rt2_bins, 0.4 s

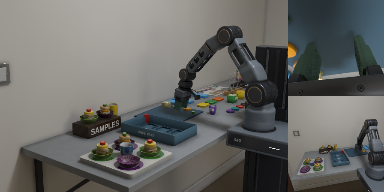R -9 -478 59, 0 -20 -98, 100 0 0, 54. Base. Camera 1761 632 609, -77 -59 -23, -61 79 1

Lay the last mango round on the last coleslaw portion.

0 128 128 128 128 128 128 109 81 128 128
